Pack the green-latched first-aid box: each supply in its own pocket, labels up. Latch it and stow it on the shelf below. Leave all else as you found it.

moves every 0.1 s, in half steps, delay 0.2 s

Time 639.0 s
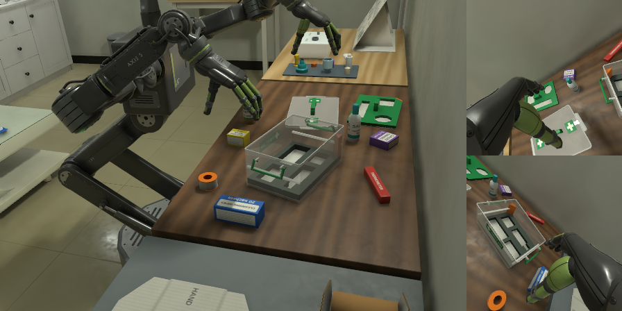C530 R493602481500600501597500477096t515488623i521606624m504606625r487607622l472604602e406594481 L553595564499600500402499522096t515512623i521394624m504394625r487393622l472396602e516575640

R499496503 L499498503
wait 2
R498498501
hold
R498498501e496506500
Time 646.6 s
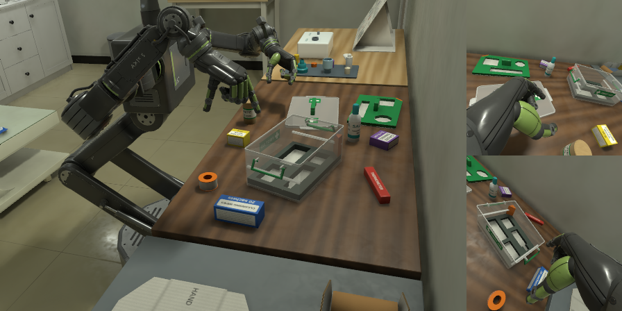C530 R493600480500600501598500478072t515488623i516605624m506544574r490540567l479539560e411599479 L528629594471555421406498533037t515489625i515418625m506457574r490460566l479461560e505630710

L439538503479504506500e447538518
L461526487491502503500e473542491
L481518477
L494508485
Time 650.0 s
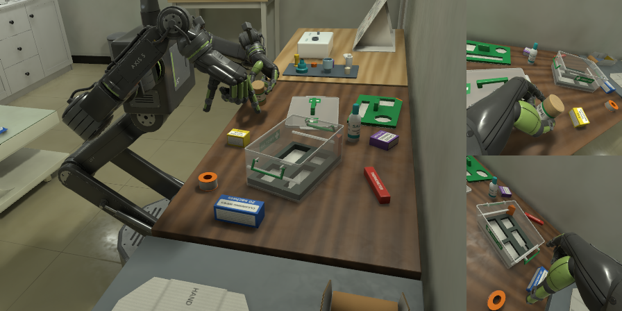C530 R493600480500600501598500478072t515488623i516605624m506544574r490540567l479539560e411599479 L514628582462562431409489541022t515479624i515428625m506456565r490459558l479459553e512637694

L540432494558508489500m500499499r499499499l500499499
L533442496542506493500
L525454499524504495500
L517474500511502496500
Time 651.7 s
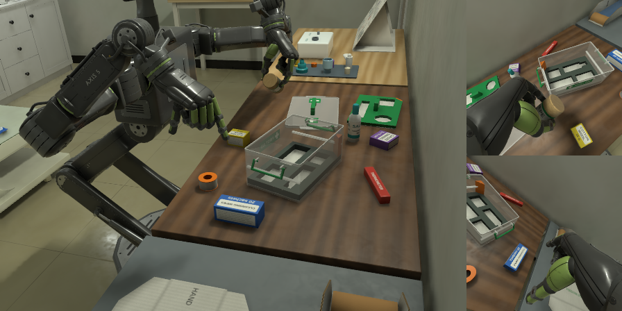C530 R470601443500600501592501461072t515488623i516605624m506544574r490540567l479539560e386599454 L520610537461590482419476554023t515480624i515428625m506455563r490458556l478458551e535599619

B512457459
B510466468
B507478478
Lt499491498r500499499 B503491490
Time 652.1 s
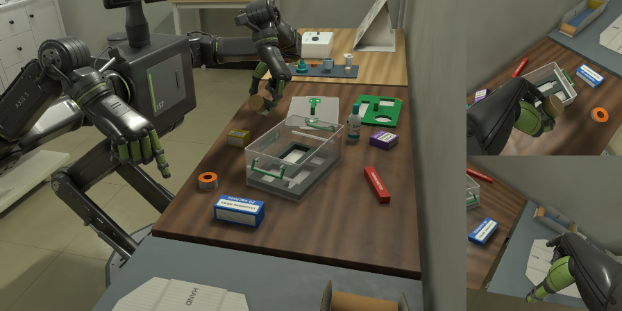C530 R449601419500600501587501450072t515488623i516605624m506544574r490540567l479539560e370599443 L510610506459590487427476564023t515480624i515428625m506455563r490458556l478458551e535599591

hold
hold
hold
hold
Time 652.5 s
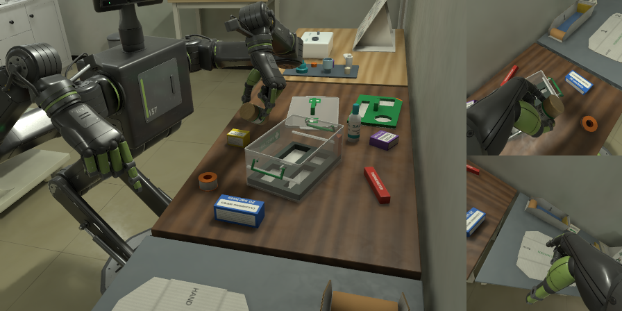C530 R442600413500600501585500447072t515488623i516605624m506544574r490540567l479539560e364599439 L507610498459590488429476566023t514479624i515428625m506455563r490457556l478458551e535599581

hold
Lt502491499
hold
hold
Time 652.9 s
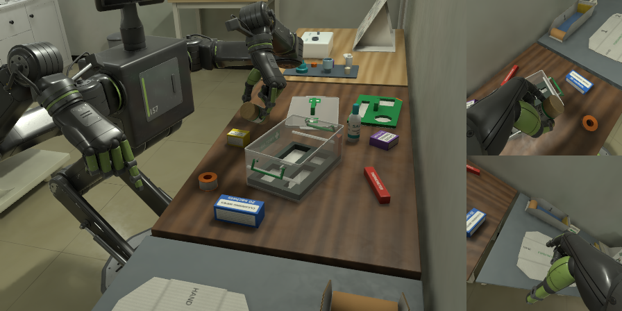C530 R442600412500600501585500447072t515488623i516605624m506544574r490540567l479539560e364599439 L506610497459590488429476566023t514479624i515428625m506455563r490457556l478458551e535599580

hold
L499478503
L500462500
L507470495505500496500
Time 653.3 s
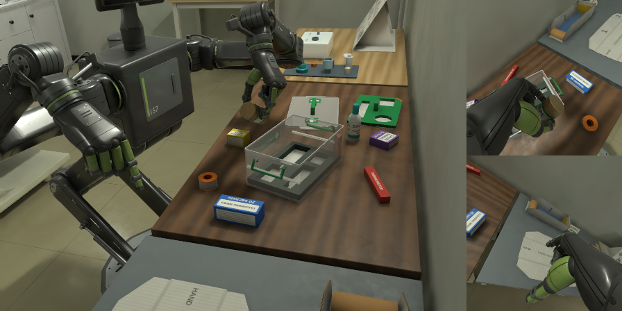C530 R442600413500600501585500447072t515488623i516605624m506544574r490540567l479539560e364599439 L506609497459590488429476566023t515480624i515428625m506455563r490457556l478458551e535598580

L514494491512502493500
L519528482523504487500e487476471
L521560477535504480500e480462465
L521582475545506477500e472452453
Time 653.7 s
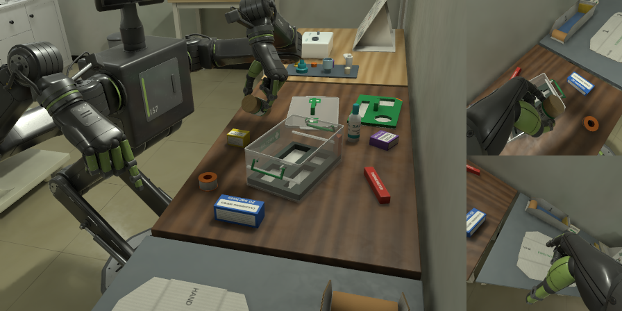C530 R442600413500600501585500447072t515488623i516605624m506544574r490540567l479539560e364599439 L509606495462592495429474565023t515480624i515428625m506455563r490457556l478458551e533593575

L519594478544506475500e466460444
L518596485530504482500e478494459
L514592493e496524484
L508572499501500497500e504534494
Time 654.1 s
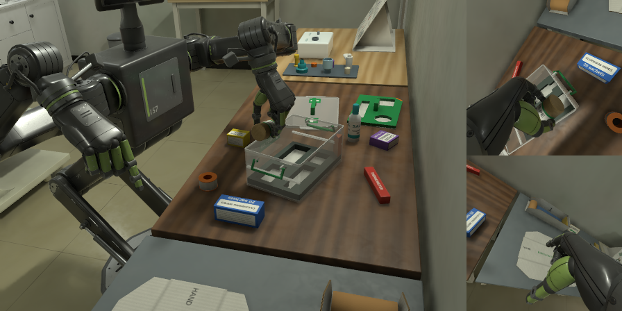C530 R442600413500600501585500447072t515488623i516605624m506544574r490540567l479539560e364599439 L513623491477594524427467560023t515480624i515428625m506455563r490457556l478458551e528586567

L503548501e504526499
L498522501e501514497
hold
hold
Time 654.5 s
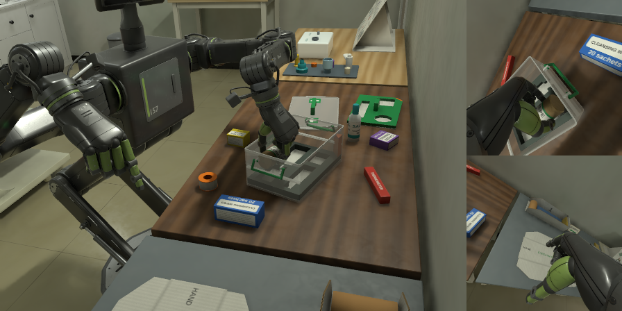C530 R442600413500600501585500447072t515488623i516605624m506544574r490540567l479539560e364599439 L516639490480594529426466559023t515480624i515428625m506455563r490457556l478458551e528591565

L499498503
hold
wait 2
L497496503
hold
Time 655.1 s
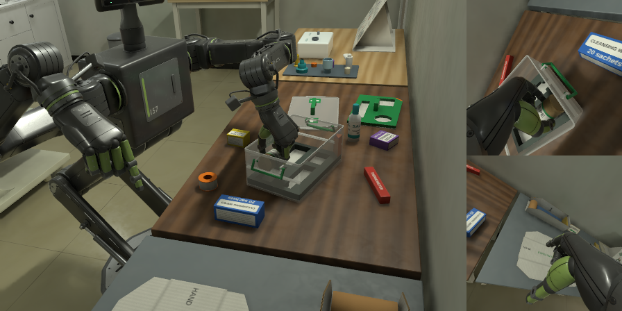C530 R442600413500600501585500447072t515488623i516605624m506544574r490540567l479539560e364599439 L515640490480594529426466559023t515480624i515428625m506455563r490457556l478458551e528592565

hold
hold
L498512501
L497526497
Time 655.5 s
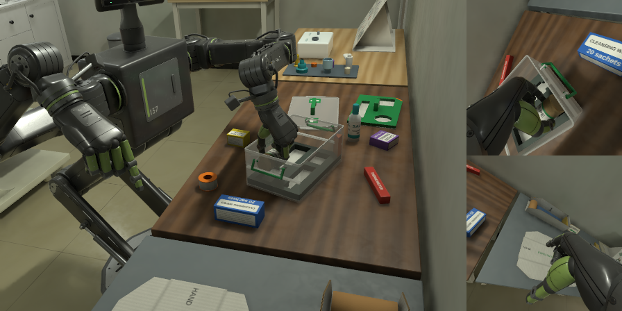C530 R442600413500600501585500447072t515488623i516605624m506544574r490540567l479539560e364599439 L515640490480594529426466559023t515480624i515428625m506455563r490457556l478458551e528592565

L497526499
L501516502
L503508507
L503502509
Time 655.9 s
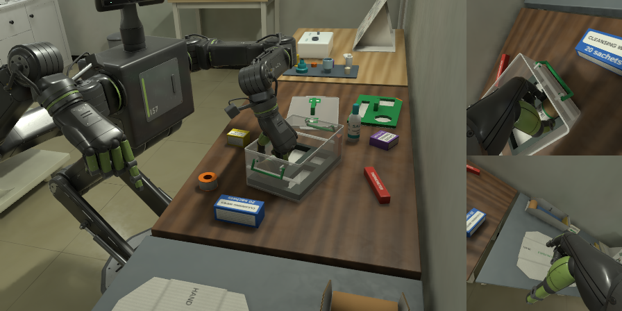C530 R442600413500600501585500447072t515488623i516605624m506544574r490540567l479539560e364599439 L515645490480594529426466559023t515480624i515428625m506455563r490457556l478458551e528595564

hold
L501498504
hold
hold
L501496502t500493499i501506500
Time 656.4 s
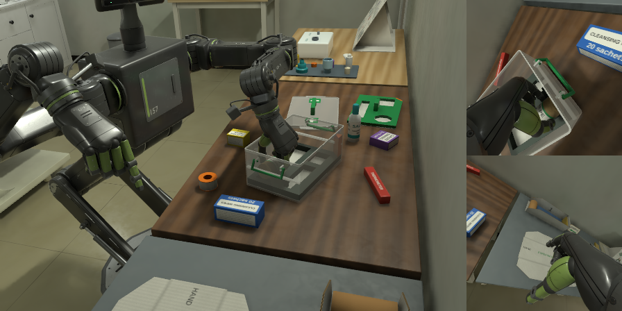C530 R442600413500600501585500447072t515488623i516605624m506544574r490540567l479539560e364599439 L515646491480594529426466559023t515480624i515428625m506455563r490457556l478458551e529595565

L501494502t500498500i500502500
Lt500501500i500499500
L499494503t500503500i500497499
L499478503t500505500i500495500
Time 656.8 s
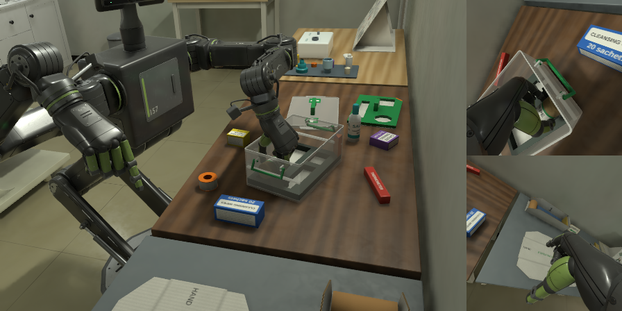C530 R442600413500600501585500447072t515488623i516605624m506544574r490540567l479539560e364599439 L516645491480594529426466559024t515480625i515427626m506455563r490457556l478458551e529595565

L499458503t500505500i500495500m500501505r500501504l500502503
L507448497500502500500m500502507l500501503
L515444490498508501500t500501500m500502508r500502507l501502506
L519432478494522500500m500500506r500501503l501501502
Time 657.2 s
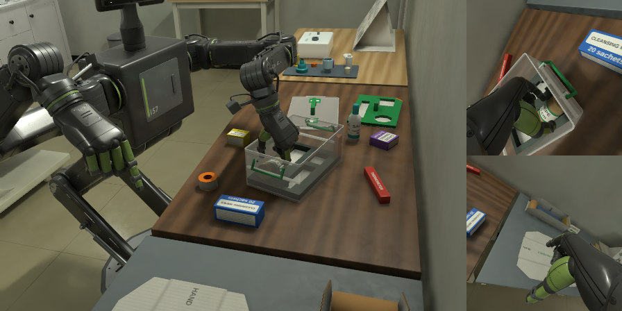C530 R442600413500600501585500447072t515488623i516605624m506544574r490540567l479539560e364599439 L516639490480594529426466559031t515485625i515422625m506456566r490458558l478459552e528592565

L517422470487536500500m500499504r500500502l501502503e491464499
L493434470485542499500r500500502l501501503e492472496
L460452474485544499500t500506500i500494500l500500504
L427482482482548498500t500507500i500493500m500500501r500500502l500500502
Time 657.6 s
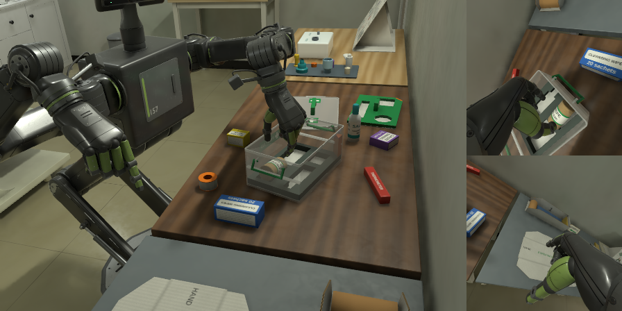C530 R442600413500600501585500447072t515488623i516605624m506544574r490540567l479539560e364599439 L520625485485595526440470574032t515486625i515421625m506457573r490459562l479461556e526585564

L404506493480554499500r500500502l500500501
L396526507480558499500
L397538517478560500500
L400546524479560501500e514548514
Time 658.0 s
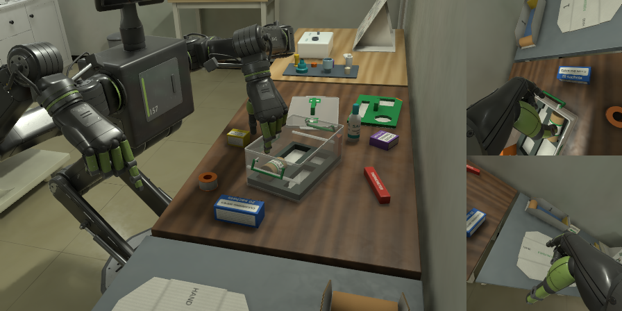C530 R442600413500600501585500447072t515488623i516605624m506544574r490540567l479539560e364599439 L503623481495598517473482595041t515492625i515414625m506457574r490459565l479461559e528590565

L407550531481556501500
L422546531485542501500
L440540529492526501500
L466534519496512501500
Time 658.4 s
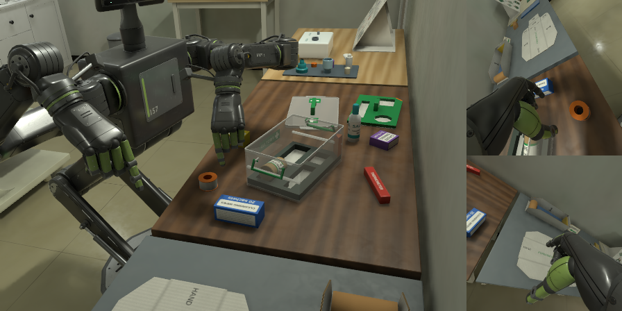C530 R442600413500600501585500447072t515488623i516605624m506544574r490540567l479539560e364599439 L481633485500600503516497599042t515492625i515414625m506457574r490459565l479461559e530600568

L487530511
L496518506
hold
hold
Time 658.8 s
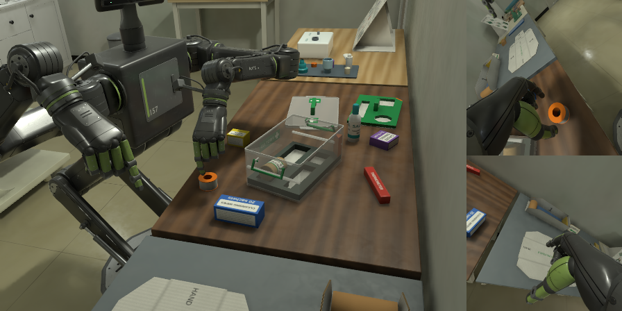C530 R442600413500600501585500447072t515488623i516605624m506544574r490540567l479539560e364599439 L475640488500600500524500597042t515492625i515414625m506457574r490459565l479461559e531605569

hold
L500476517502494499500t500495500i500505500
L500450534503484497500
L515426541505462496500t500495500i500505500
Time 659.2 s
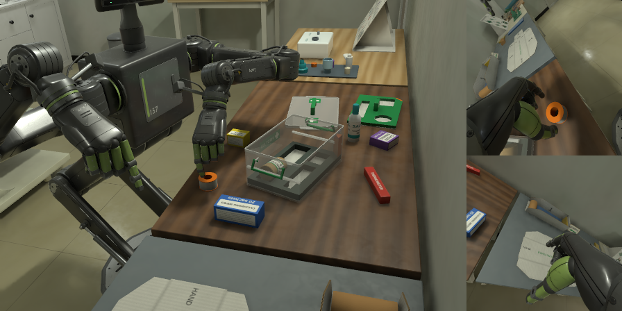C530 R442600413500600501585500447072t515488623i516605624m506544574r490540567l479539560e364599439 L475639490500600501523499597041t515491625i515415625m506457574r490459565l479461559e531604569

L535414542509442497500t500496500i500503500
L561416533511432496500t501497500i501504500m500500499
L582428519511428494500t500498500i500501500m500500501e490422512
L597448502511428494500t500498500i500504500m500500499e488438507
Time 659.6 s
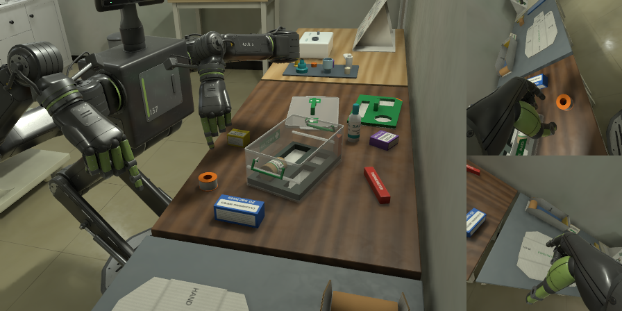C530 R442600413500600501585500447072t515488623i516605624m506544574r490540567l479539560e364599439 L482622498501600507484494598032t515486625i515421625m506457574r490459565l479461559e531589572

L607468490512430493500t500500499i500499500m500500501e485458495
L609496477513432495500t500501500i500499500e483478478
L601514467511438494500t500501500e483494466
L578528469507458495500e489508470
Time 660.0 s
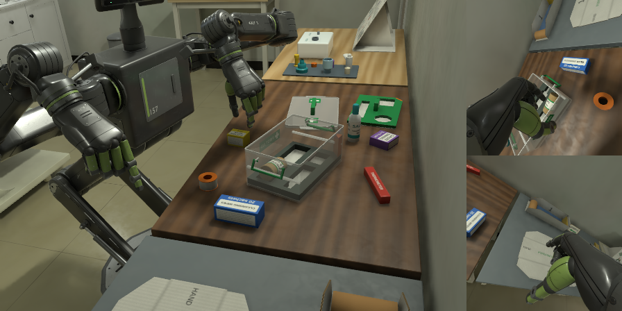C530 R442600413500600501585500447072t515488623i516605624m506544574r490540567l479539560e364599439 L502614497500599515441488580030t515485624i515422625m506457574r490459565l479461559e529580573

L551536477503480497500e495514481
L526542488
L506542500499498498500
L500526504
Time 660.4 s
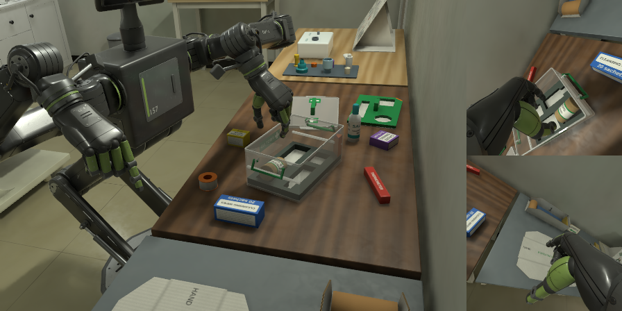C530 R442600413500600501585500447072t515488623i516605624m506544574r490540567l479539560e364599439 L517621491498598519421486560032t515485624i515421625m506457575r490459565l479461559e527581568

hold
L500500500
hold
L499498503
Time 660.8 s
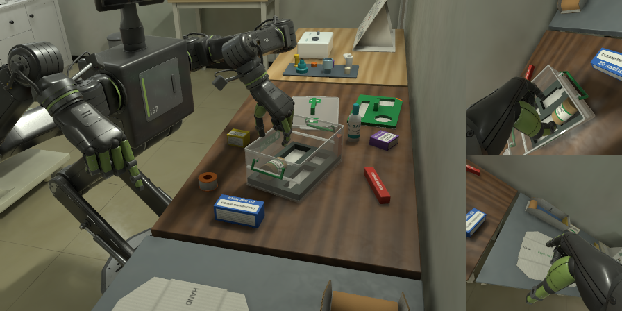C530 R442600413500600501585500447072t515488623i516605624m506544574r490540567l479539560e364599439 L517626491498598519421487560032t515485624i515421625m506457575r490459565l479461559e528584568

L500498504499502503500
L500500504
L499504503
L498508501
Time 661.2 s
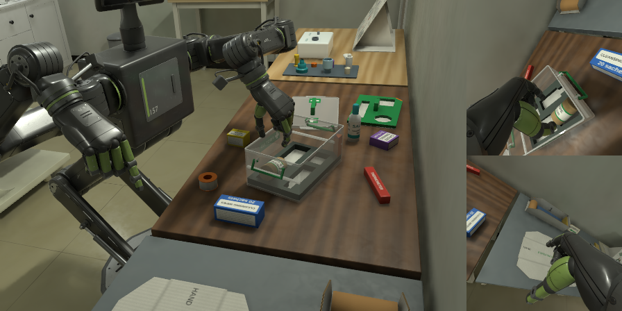C530 R442600413500600501585500447072t515488623i516605624m506544574r490540567l479539560e364599439 L517626491497598519422486561032t515485624i515421625m506457575r490459565l479461559e528584568

L499510503
L499510503
L499508503
L499508503
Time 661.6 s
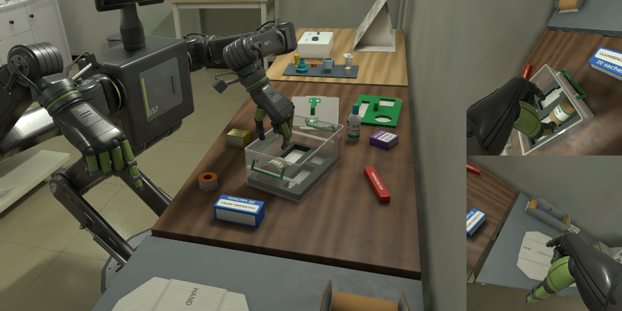C530 R442600413500600501585500447072t515488623i516605624m506544574r490540567l479539560e364599439 L517629491497598519422486561032t515485624i515421625m506457575r490459565l479461559e528585568

L499510503
L501510502
L501508502
L501508502
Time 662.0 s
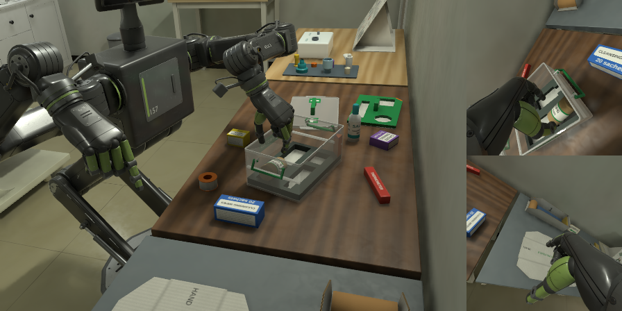C530 R442600413500600501585500447072t515488623i516605624m506544574r490540567l479539560e364599439 L516631491497598519422486561032t515485624i515421625m506457575r490459565l479461559e528586568

L499510503
L499510503
L499508503
L501508502
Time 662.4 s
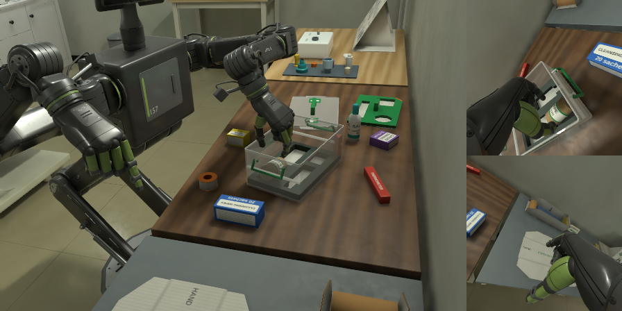C530 R442600413500600501585500447072t515488623i516605624m506544574r490540567l479539560e364599439 L516634491497598519422486561032t515485624i515421625m506457575r490459565l479461559e529588568

L501510504
L500510504
L499510503
L501508502
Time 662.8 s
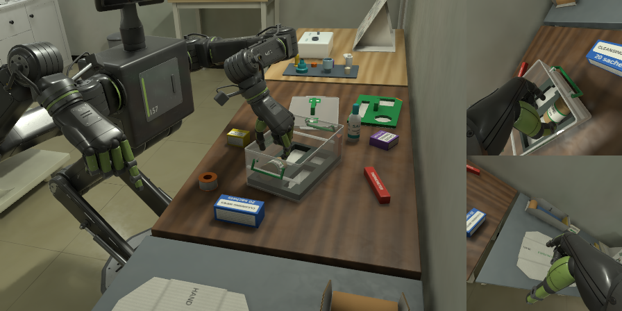C530 R442600413500600501585500447072t515488623i516605624m506544574r490540567l479539560e364599439 L517636491497598519422486561032t515485624i515421625m506457575r490459565l479461559e529590568

L501508502
L499510503
L499510503
L501508502
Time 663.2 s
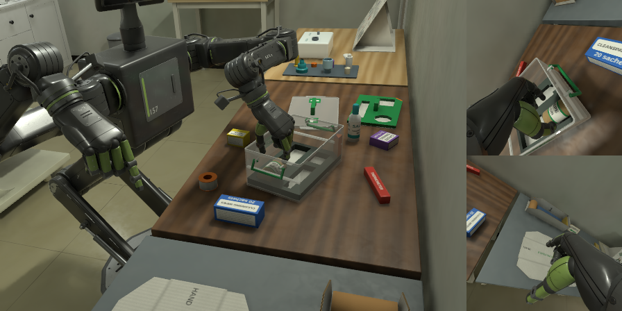C530 R442600413500600501585500447072t515488623i516605624m506544574r490540567l479539560e364599439 L517639491497598519422486561032t515485624i515421625m506457575r490459565l479461559e529591568

L501508502
L499510503
L499510503
L501508502e499500498
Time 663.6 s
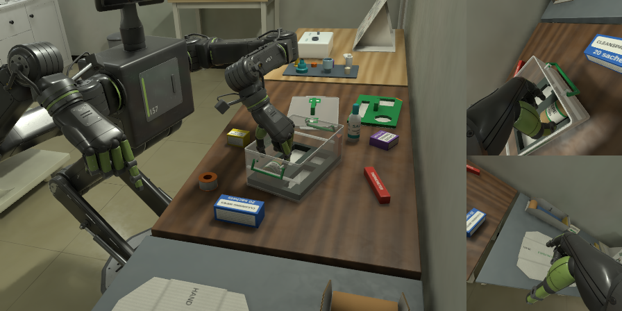C530 R442600413500600501585500447072t515488623i516605624m506544574r490540567l479539560e364599439 L517641491497598519422486561032t515485624i515421625m506457575r490459565l479461559e530592568

L501508502e500498500
L499508503
L499510503
L499510503
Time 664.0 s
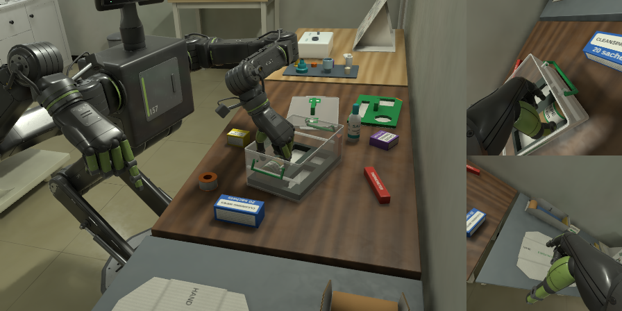C530 R442600413500600501585500447072t515488623i516605624m506544574r490540567l479539560e364599439 L517643491497598519422486561032t515485624i515421625m506457575r490459565l479461559e530593568

L499510503
L501508502t500495500i500505500
L501508502
L501508502t500495500i500505500
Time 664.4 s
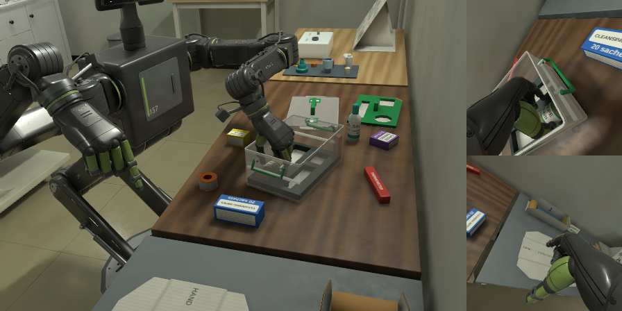C530 R442600413500600501585500447072t515488623i516605624m506544574r490540567l479539560e364599439 L516646491497598519422486561031t515485624i515421625m506457575r490459565l479461559e530594568

L499504503t500496500i500505500
Lt500501500i500505500
Lt500499500i500501500m500500499
L501500502t501495499i501504499m500500498r500500499l500499499
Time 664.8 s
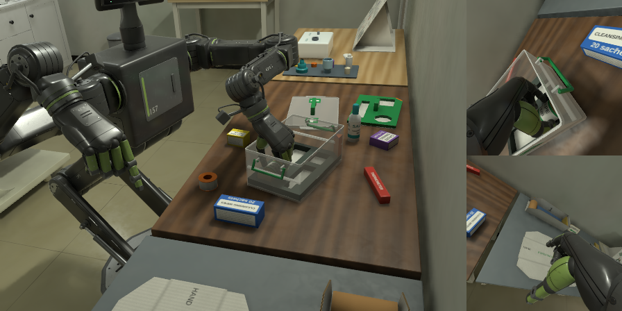C530 R442600413500600501585500447072t515488623i516605624m506544574r490540567l479539560e364599439 L516647491497598519422486561024t515481624i515428625m506457575r490459565l479461559e530595568

Lt501492499i501505499m500500498r500500498l501500498
L499498503t500496499i500501499r500500499
Lt500502500i499495500m500500501r500500501l500500501
Lt500506500i499492500
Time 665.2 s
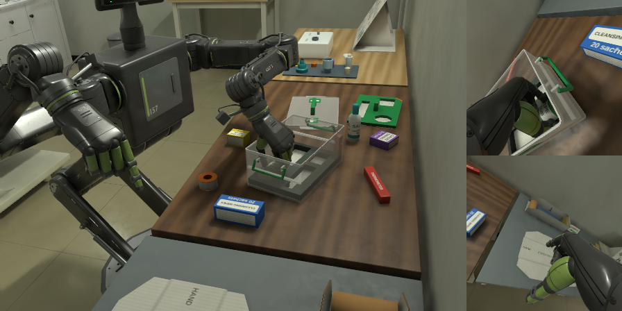C530 R442600413500600501585500447072t515488623i516605624m506544574r490540567l479539560e364599439 L517647491497598519422486561022t515480624i516430625m506457573r490459564l479461558e530595568

L501492502i500492501r500500502
L499474503t500506501i500493501
L501458502t500504500i500498500
L509454495500502500500
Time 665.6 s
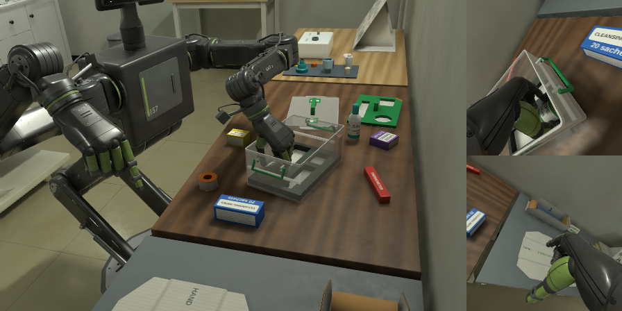C530 R442600413500600501585500447072t515488623i516605624m506544574r490540567l479539560e364599439 L517645491497598519422486561032t515485624i515420626m506457574r490459566l478461559e530594568

L517452487500508500500t500499500i500501500
L521440475496520501500
L513430467494534502500
L484436468493544503500e493474498
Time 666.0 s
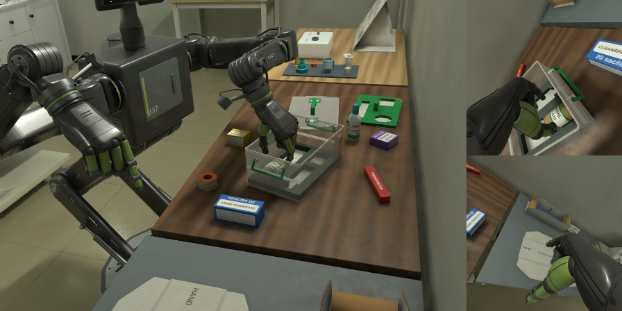C530 R442600413500600501585500447072t515488623i516605624m506544574r490540567l479539560e364599439 L520634487498598518427486566033t515486625i515421625m506457574r490459566l478461559e529589568

L450450474491548503500t500507500i500493500
L418468486491554503500
L399490497491560503500
L396512507489560504500
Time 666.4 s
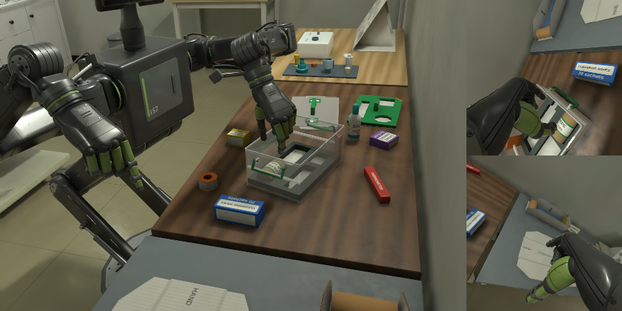C530 R442600413500600501585500447072t515488623i516605624m506544574r490540567l479539560e364599439 L510623481501599512456489589039t515490625i515416626m506457574r490459566l478461559e528586567

L397526517489560506500
L403538526491560505500
L411548529491558505500e509546507
L428550529493542505500
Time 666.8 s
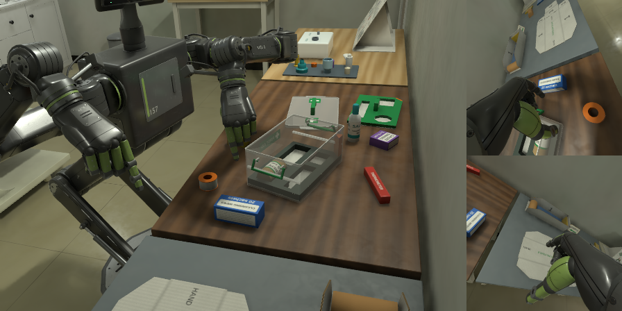C530 R442600413500600501585500447072t515488623i516605624m506544574r490540567l479539560e364599439 L490627483502600505496495600042t515493625i515414626m506457574r490459566l478461559e529592567

L448546526497526503500
L470540518498512501500
L488530509
L498516505
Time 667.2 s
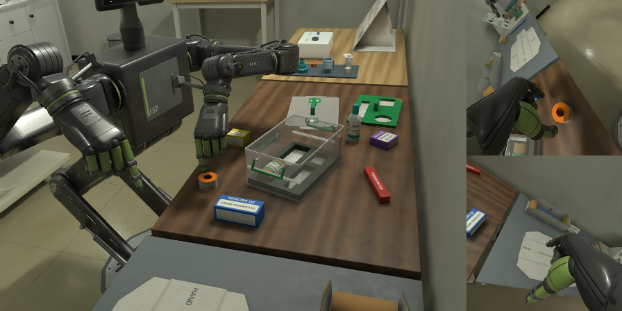C530 R442600413500600501585500447072t515488623i516605624m506544574r490540567l479539560e364599439 L475639488501600500525500597042t515493625i515414626m506457574r490459566l478461559e531602569

hold
hold
L500502500t500499500
L500518500499500503500t500497500i500502500
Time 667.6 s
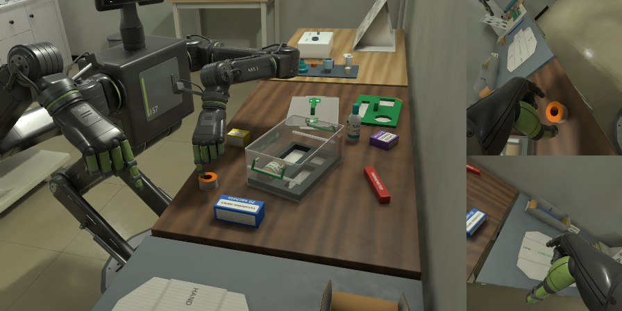C530 R442600413500600501585500447072t515488623i516605624m506544574r490540567l479539560e364599439 L475641489501600500524500597042t515493625i515414626m506457574r490459566l478461559e531603569

L500534500500500504500t500492500i500507500m500500498r500500498l501500498
L501538502t500499500i500502500m500500501r500501500l501500500
L500530500t500494500i500506500m500500499r500500498l500500499
L500520500t500493500i500505500m500500501r500500501l500500501
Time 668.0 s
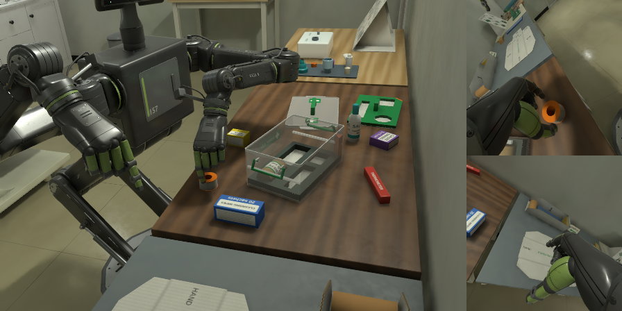C530 R442600413500600501585500447072t515488623i516605624m506544574r490540567l479539560e364599439 L475648488499600500524500597035t515488625i515418626m506457573r490460565l479461558e531608569

L499512503t500491500
L499504503t500497500i500505500
L501500502t500501500i500503500
Lt501497499i501507499m500500499r500500499l500500499
